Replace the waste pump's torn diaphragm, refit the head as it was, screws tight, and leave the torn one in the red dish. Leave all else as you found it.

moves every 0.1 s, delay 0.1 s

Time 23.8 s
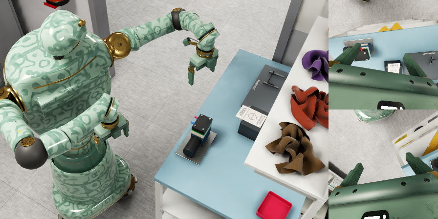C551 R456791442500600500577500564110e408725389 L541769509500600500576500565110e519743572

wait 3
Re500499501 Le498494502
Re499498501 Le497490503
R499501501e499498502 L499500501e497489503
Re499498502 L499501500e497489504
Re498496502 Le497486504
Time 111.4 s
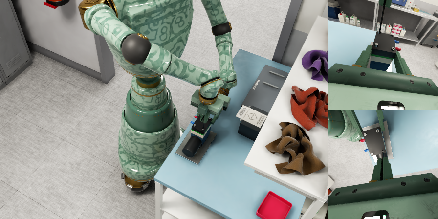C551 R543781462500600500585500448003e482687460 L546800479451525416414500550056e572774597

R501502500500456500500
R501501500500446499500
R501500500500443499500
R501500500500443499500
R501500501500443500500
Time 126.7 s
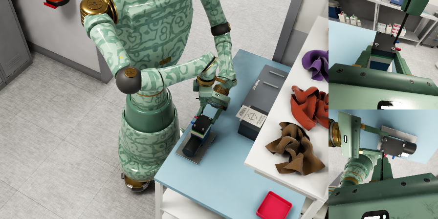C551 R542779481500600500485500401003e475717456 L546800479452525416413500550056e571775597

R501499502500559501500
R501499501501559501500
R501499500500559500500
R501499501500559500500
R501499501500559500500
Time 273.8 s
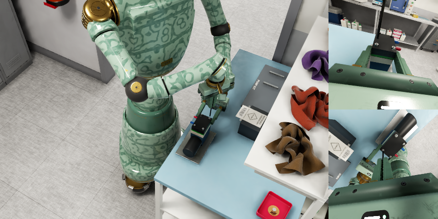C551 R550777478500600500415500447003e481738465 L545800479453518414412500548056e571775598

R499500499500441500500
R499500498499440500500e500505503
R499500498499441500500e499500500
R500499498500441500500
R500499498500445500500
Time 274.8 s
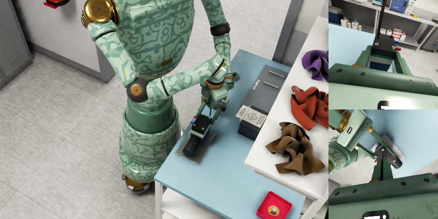C551 R549777477500600500549500413003e481744469 L545800479453518414412500548056e570775598

R499505500
R499510500500499500500
R499511501
R500508501500503500500
R500504501500523500500
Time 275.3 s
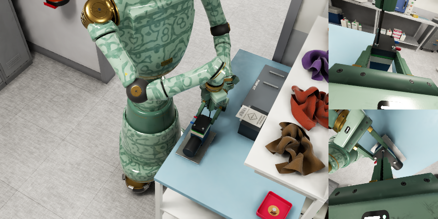C551 R549781477500600500550500413003e480746471 L545800479453518414412500548056e570775598

R499502502500544500500
R499501502500553500500
R500501502500554500500
R501501502501554500500e500493495
R501501502501556500500
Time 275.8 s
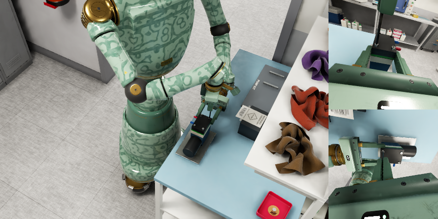C551 R549782478500600500470500405003e480743468 L545800479453518413412500548056e570775598

R501501502500555500500
R502501502500555500500e501493496
R502501501501555500500
R502501501501555500500
R502501501500555500500
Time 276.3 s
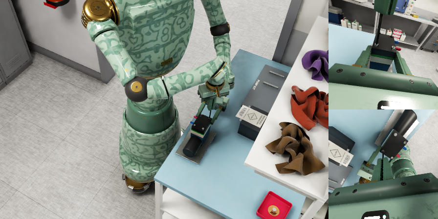C551 R550782478500600500403500477003e480738465 L545800479453518413412500548056e570775598

R502501500500556500500e501494497
R502501500501555500500
R502501500501555499500
R501501499500555499500
R501501499500556500500
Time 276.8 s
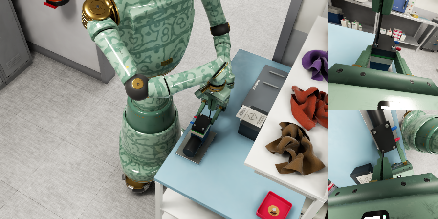C551 R551782478500600500429500571003e481733463 L545800479453518413412500548056e570775598

R501501499501555500500e500493497
R501501499501555500500
R500501499500555500500
R500501499500555500500
R500501499500555500500
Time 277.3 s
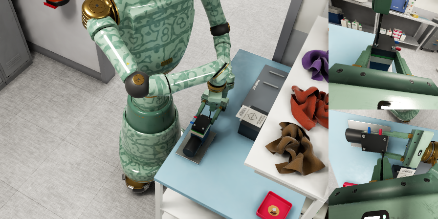C551 R551782477499600500524501597003e482728461 L545800479453518414412500548056e570775598

R499501499500554499500e499495497
R499501499500555499500
R499501499501555500500
R498502500501555500500
R498501501500551500500
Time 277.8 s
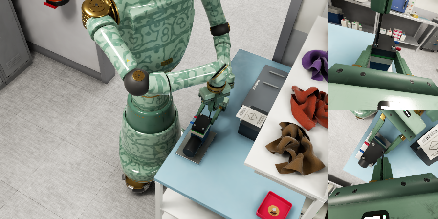C551 R551782476499600500595500530003e481723459 L545800479453518413412500548056e570775598

R499497501500532500500
R500492501500508500500
R500491500500479500500
R500493499500456500500e498508501
R500496497500446500500e497513502
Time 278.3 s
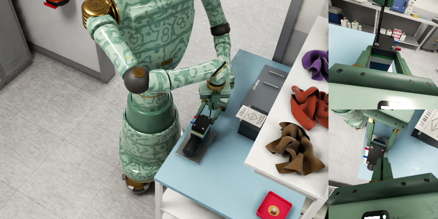C551 R550779476500600500599500514003e481719457 L545800479453518414412500548056e570775598

R499499496500445500500
R498500495500446500500
R497499495499446499500
R496498494499445499500
R496498493499445500500e495512501
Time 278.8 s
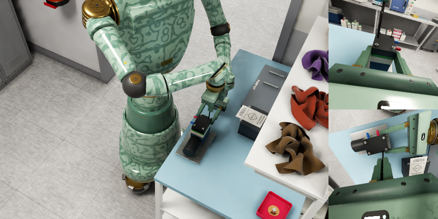C551 R549778474500600500539500592003e479725458 L545800479453518414412500548056e570775598

R495499493500445501500
R495499493500444500500
R494499492499445500500
R493499492499445500500
R494498493499445500500e494512503
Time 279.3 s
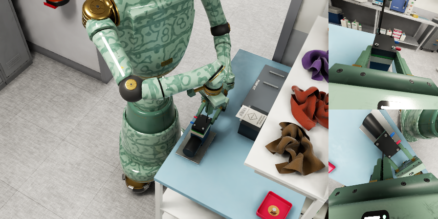C551 R547778470500600500441500581003e476730458 L545800479453518414412500548056e571775598

R494498493500445500500
R494499493500445500500
R494500493499445500500
R494499494499444499500e495513504
R495499495500445500500e496513505
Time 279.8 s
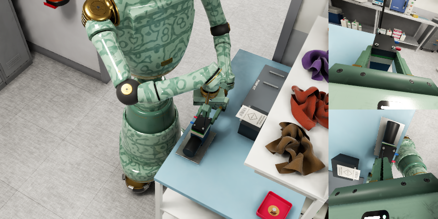C551 R543777466500600500400500491003e473736460 L545800479453518414412500548056e570775598

R496500496500445500500e499512506
R498499497499445500500e500511507
R498499498499445500500
R498500498499444500500e499503501
R499500498500444500500
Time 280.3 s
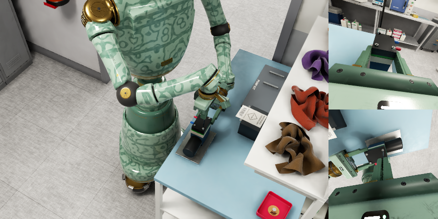C551 R542777464500600500456500410003e473742463 L545800479453518414412500548056e570775598

R500499499500449500500e499499499
R500499500500468500500
hold
hold
hold
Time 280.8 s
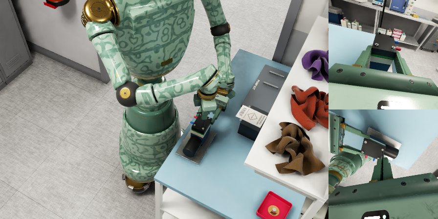C551 R542777464500600500515500401003e472742462 L545800479453518414412500548056e571775598

R500505501500495500500
R500510501500491499500
R500510501500493499500
R500508501500501500500
R500504501500523500500
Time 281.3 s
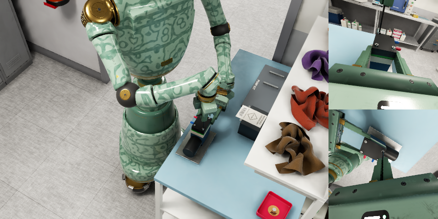C551 R542781464500600500523500403003e472745464 L545800479453518414412500548056e571775598

R500502501500545500500
R500501502501556500500
R500501502501558500500
R501501502501558500500e500493495
R501501501501557500500
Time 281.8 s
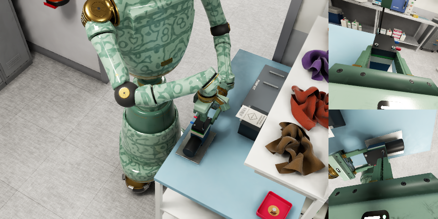C551 R542781465500600500440500420003e471741461 L545800479453518414412500548056e570775598

R502501501500557500500
R502501501500558500500
R502501500501558500500e501492497
R502501500501557500500
R502501500500557500500
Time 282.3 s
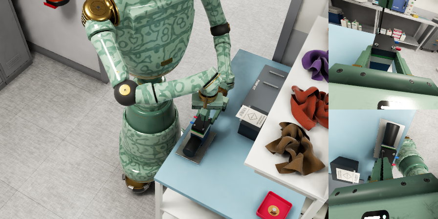C551 R543781465500600500401500513003e472736459 L545800479453518414412500548056e570775598

R502501499500558500500
R502501499501557500500e500494497
R501501499501557500500
R501501499500557500500
R501501499500557500500
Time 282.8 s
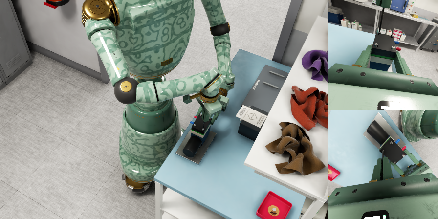C551 R544781464500600500464500593003e472731457 L545800479453518414412500548056e570775598

R500501498500557500500
R500501498501557499500e498493496
R499501499500557499500
R499501499500558500500
R499501499500558500500
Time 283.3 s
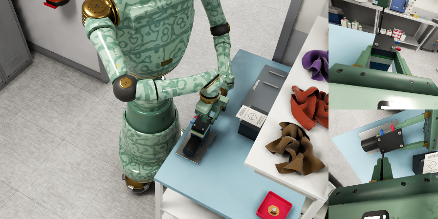C551 R543781463500600500564500577003e472726455 L545800479453518414412500548056e570775598

R499501499501558500500e499494498
R498501500500557500500
R498501500500553500500
R499497500500534500500
R500492500500509500500
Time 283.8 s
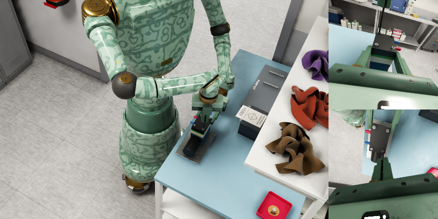C551 R543781463500600500599500487003e472721453 L545800479453518414412500548056e570775598

R501490500500477500500
R501493501500453499500
R501497501500443500500
R501499501499441500500e501513504
R502499502500441500500
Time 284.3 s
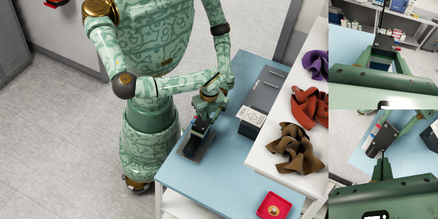C551 R543778463500600500587500549003e472721453 L545800479453518414412500548056e570775598

R501499502500440500500
R500499501499441499500
R500499502499441499500e500513504
R500499502499441500500
R499499502499441500500
